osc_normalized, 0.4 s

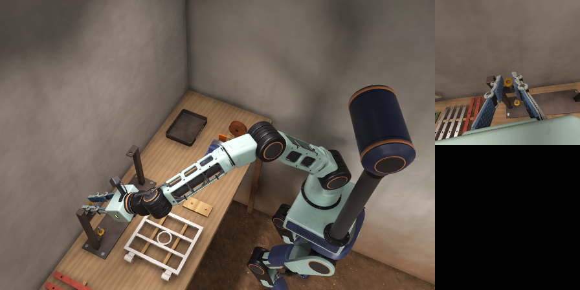R 632 535 264, 84 18 -52, 20 -98 0, 24. Camera -7 896 1387, 30 -54 -79, -86 -51 3

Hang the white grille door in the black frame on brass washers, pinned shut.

[0.011, 0.009, -0.150, 0.000, 0.000, 0.000, 0.78]
